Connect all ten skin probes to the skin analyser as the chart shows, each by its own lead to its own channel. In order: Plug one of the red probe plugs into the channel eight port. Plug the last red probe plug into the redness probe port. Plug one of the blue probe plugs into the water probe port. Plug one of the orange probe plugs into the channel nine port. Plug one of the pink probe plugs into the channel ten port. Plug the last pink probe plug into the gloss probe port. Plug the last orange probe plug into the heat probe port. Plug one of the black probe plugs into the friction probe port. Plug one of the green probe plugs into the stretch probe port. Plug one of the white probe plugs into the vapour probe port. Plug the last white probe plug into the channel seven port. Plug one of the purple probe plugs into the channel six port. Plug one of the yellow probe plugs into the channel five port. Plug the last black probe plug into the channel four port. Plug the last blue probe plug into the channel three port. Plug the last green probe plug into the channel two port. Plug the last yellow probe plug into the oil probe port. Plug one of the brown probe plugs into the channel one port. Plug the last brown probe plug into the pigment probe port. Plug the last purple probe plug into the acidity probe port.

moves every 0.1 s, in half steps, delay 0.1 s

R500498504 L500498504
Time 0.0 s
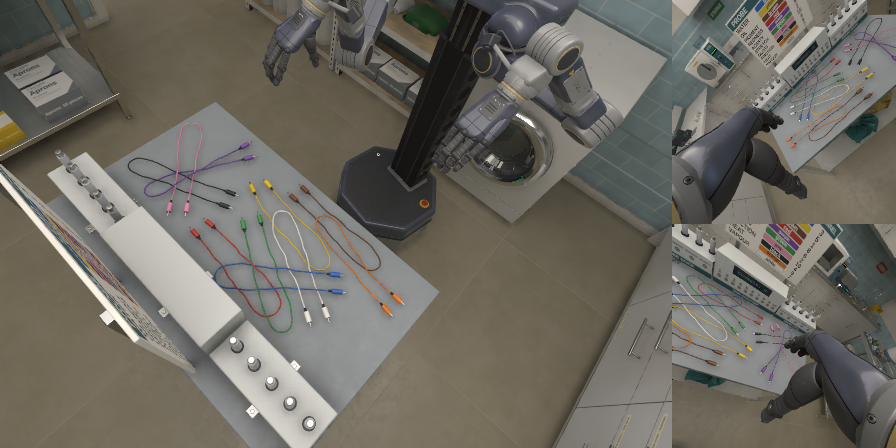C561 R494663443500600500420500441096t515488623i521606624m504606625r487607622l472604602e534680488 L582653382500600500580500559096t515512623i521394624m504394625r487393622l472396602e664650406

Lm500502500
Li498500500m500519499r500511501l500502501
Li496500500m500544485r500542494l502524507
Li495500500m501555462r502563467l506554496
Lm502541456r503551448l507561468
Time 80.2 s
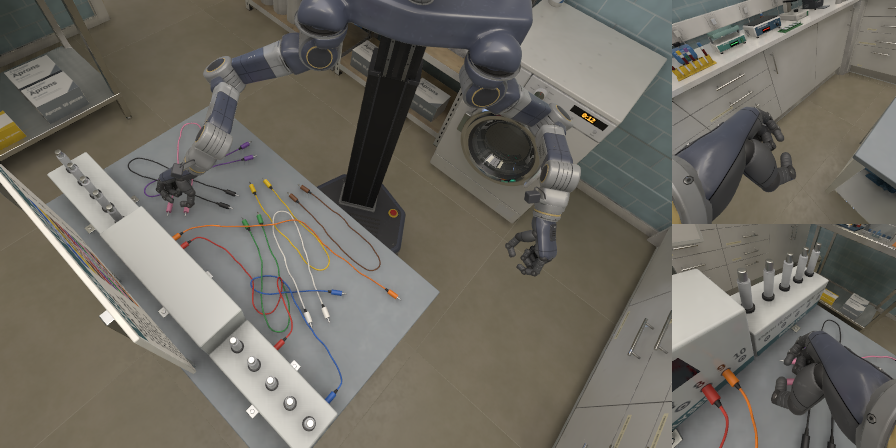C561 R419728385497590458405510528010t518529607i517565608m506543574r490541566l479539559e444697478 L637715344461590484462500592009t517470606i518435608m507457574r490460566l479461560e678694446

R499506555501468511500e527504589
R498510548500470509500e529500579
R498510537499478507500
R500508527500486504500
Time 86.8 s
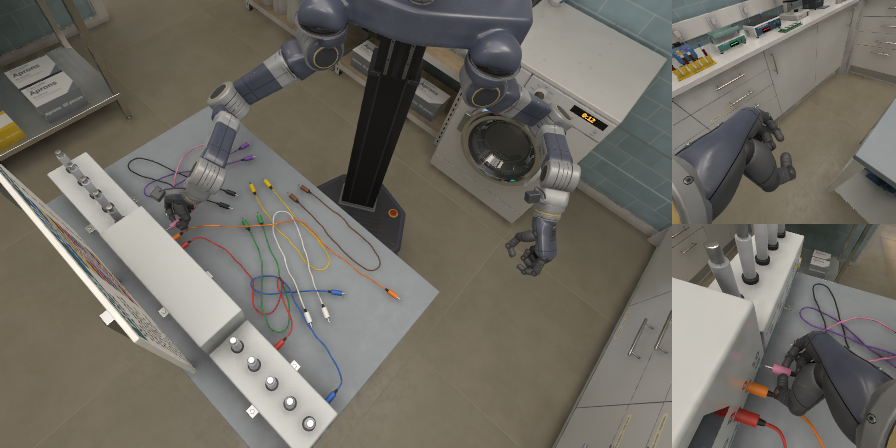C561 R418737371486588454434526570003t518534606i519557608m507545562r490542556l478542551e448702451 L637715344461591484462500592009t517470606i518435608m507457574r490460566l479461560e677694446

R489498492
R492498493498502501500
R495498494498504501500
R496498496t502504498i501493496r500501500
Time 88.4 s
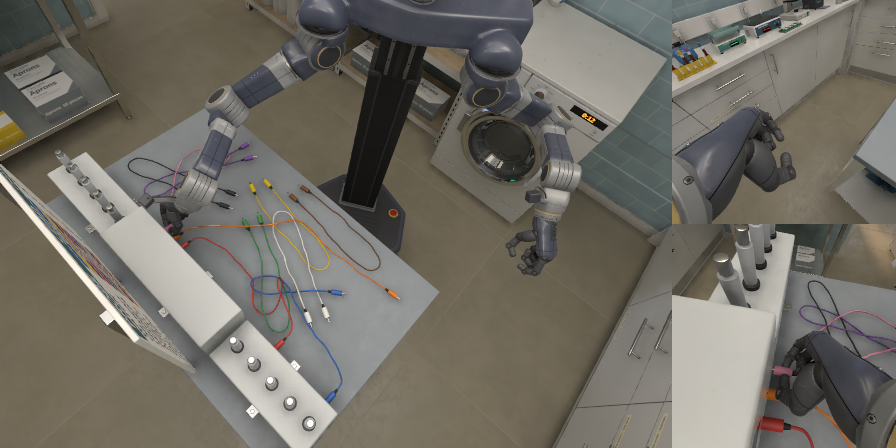C561 R415736367479588457445526579002t515535606i519557608m507545563r490543556l478542551e448698442 L637715344460590484462500592009t517470606i518435608m507457574r490460566l479461560e678694446

R486500489500506500500
R487500491
Rt508520488i504480486
Rt506520487
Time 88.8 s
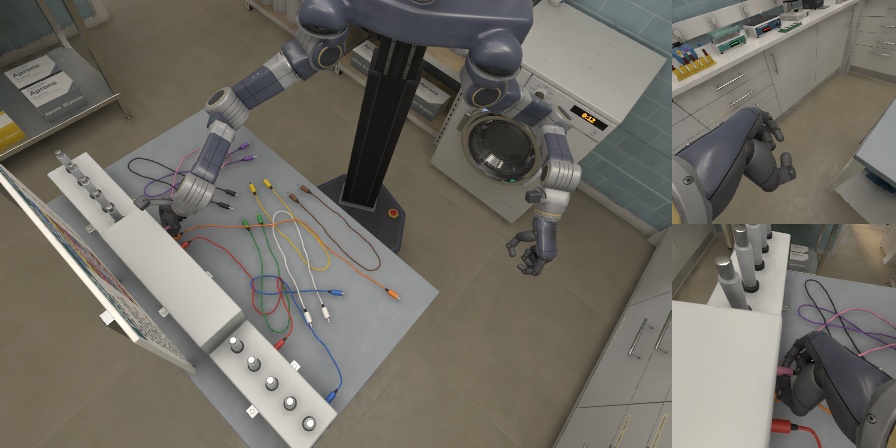C561 R414736366478588458449526582001t514535606i519557608m507545562r490543556l478542551e448697440 L637715344460590484462500592009t517470606i518435608m507457574r490460566l479461560e678694445

R491500496498496501500
R496500500498490501500
R497500504501482502500
R501500506501480502500
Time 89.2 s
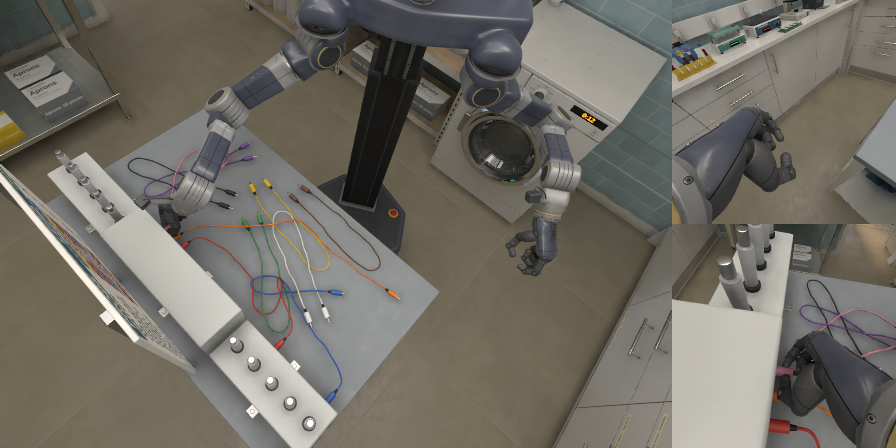C561 R414736366479588457446527580001t513535606i519557608m507545562r490543556l478542551e448698442 L637715344461590484462500592009t517470606i518435608m507457574r490460566l479461560e678694445

R503500505500486500500
hold
R502500504t504518488i504482488
Rt504520487i504480487
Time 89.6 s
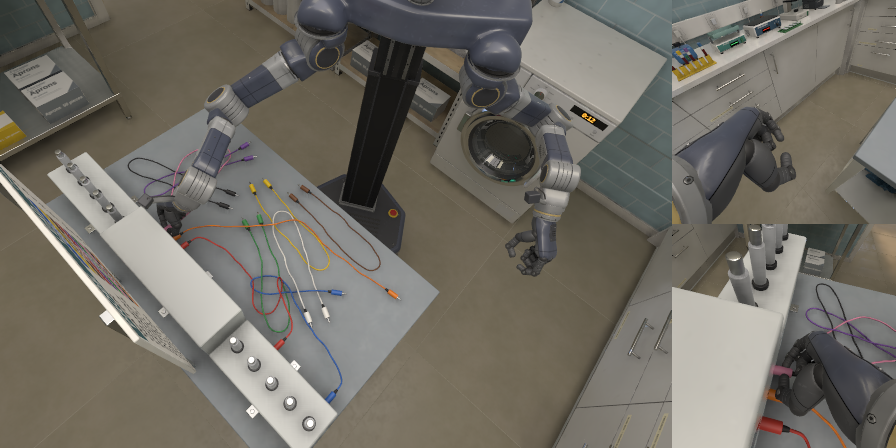C561 R414736366483588455438526574002t515535606i519557608m507545562r490543556l478542551e448699445 L637715344461591484462500592009t517470606i518435608m507457574r490460566l479461560e677694446

Rt504519488i504482488
Rt503515491i503485491l500500499
Rt501508496i501492496
Rt499500500i500499500l500500501
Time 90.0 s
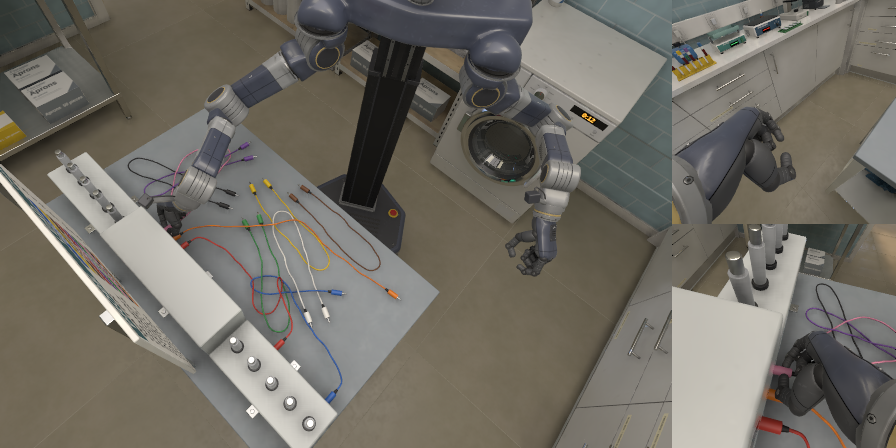C561 R414736367483588455438526574002t516534606i519556608m507545562r490543556l478542551e448699445 L637715344461591484462500592009t517470606i518435608m507457574r490460566l479461560e677694446

Rt500499500i500501500l500500501
Rt500497500i500502500
Rt500496499i500503499
Rt500494499i499507499m500499503r500499502l500500501
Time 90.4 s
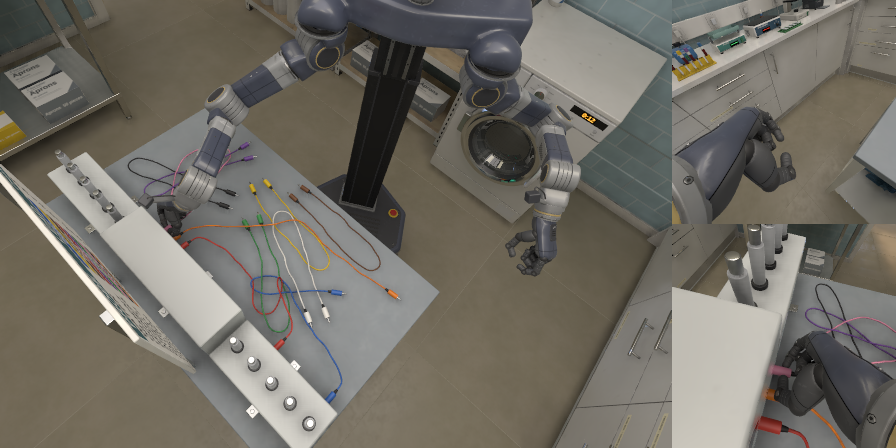C561 R414736367483588455438526574005t516532607i518559608m507545562r490543556l478542551e448699445 L637715344461590484462500592009t517470606i518435608m507457574r490460566l479461560e678694446

Rt501495500m500498507r500498506l501497503
Ri499504500m500498507r500499504l501499503
Rt501497501m500499507r500497504l501497504
Rt501498501m500500505r500498504l501499505
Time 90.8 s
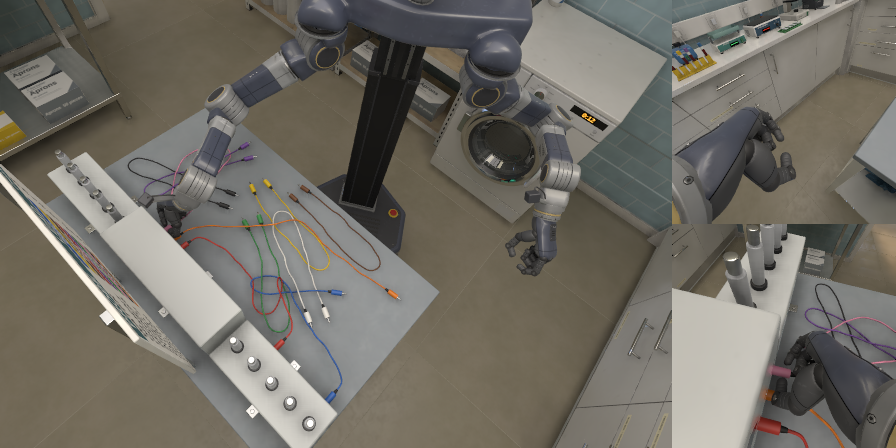C561 R414736367483588455438526574012t517528606i518565607m507543569r490542561l478540554e448699445 L637715344461590484462500592009t517470606i518435608m507457574r490460566l479461560e678694446

Rr500499505
Ri500499500m500501502
R499492503t500500501
R499482507l500500501
